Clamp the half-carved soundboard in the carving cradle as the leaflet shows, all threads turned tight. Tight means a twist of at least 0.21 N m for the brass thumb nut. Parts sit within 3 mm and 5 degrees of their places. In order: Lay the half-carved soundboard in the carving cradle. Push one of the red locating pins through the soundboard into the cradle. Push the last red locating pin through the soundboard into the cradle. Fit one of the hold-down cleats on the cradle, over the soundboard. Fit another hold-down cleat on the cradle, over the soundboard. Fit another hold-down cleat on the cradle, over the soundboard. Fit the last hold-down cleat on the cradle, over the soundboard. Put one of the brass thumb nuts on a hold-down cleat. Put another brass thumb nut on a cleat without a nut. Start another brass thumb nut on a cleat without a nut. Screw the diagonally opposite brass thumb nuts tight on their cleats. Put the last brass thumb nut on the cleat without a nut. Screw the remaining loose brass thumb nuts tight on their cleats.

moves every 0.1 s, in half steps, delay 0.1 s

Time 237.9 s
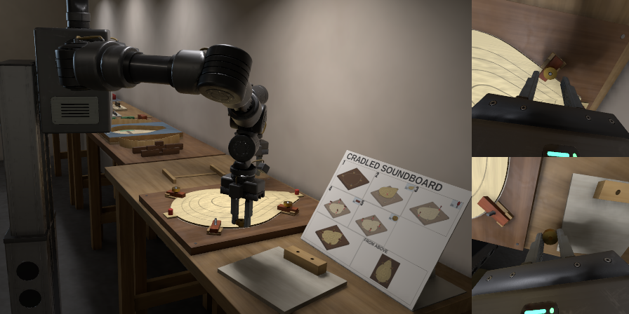C515 R505626546500600500589500454027e493521497 L516629669500600500589500545044e464537690

R481498531502460501500 L500502500500460500500
R479498530500460500500 L498504499498458499500
R478498532500460500500 L500502500500458500500e498500499
R478498532500460500500 L499502502500458500500
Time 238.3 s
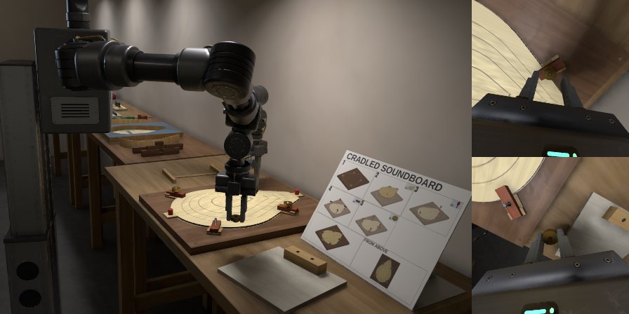C515 R501625552500600500598500480027e496520503 L516629669500600500572500569044e464538690

R476498531500458500500 L500502500500460500500
R475500531500458500500 L500502500500460500500
R475500531500458500500 L500502500500460500500e501502498
R476500531500460500500 L498502499500462500500e503494499
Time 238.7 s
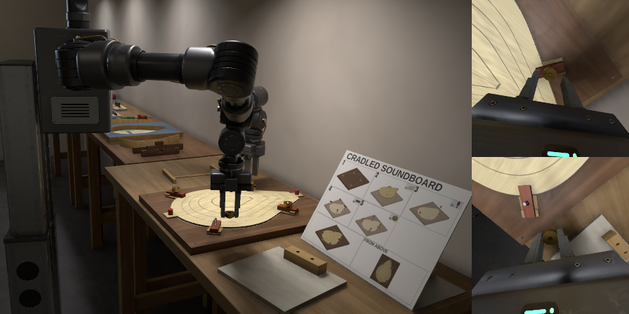C515 R497625559500600500600500509027e498520509 L516630669500600500550500587044e464538690

R477500530500462500500 L498502499500466500500
R478504528500464500500 L500502500500470500500
R479510524500468500500 L499502502500476500500
R486518518500478500500 L500500500500484500500
